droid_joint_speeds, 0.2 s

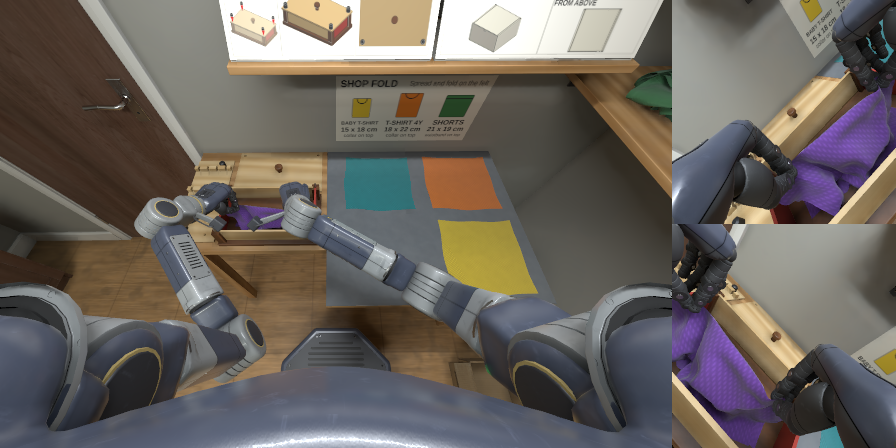R joints -14 31 -49 76 -13 -63 50, 505 133 117, 21 6 -98, 93 29 21, 0, tips 14 39 123, 21 48 125, 5 49 124, -13 47 121, -27 49 110. L joints -5 12 39 95 31 -73 -53, 502 306 119, 21 -7 -98, -94 27 -22, 0, tips 15 -43 122, 22 -48 125, 7 -52 127, -13 -47 122, -27 -49 109. Torso joints 660. Base. Head 0 60. Camera 100 1 724, 50 0 -87, 0 -100 0

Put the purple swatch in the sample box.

[0.02, -0.01, 0.00, -0.28, -0.13, 0.35, 0.11, 1.00, 0.000, 0.000, 0.000, 0.000, 0.000, 0.000, 0.000, 0.000, 0.000, 0.000, 0.000, 0.000, 0.000, 0.000, 0.000, -0.01, 0.03, -0.01, -0.30, 0.10, 0.31, -0.18, 1.00, 0.000, 0.000, 0.000, 0.000, 0.000, 0.000, 0.000, 0.000, 0.000, 0.000, 0.000, 0.000, 0.000, 0.000, 0.000, 0.000, 0.000, 0.000, 0.00, 0.00, 0.00]
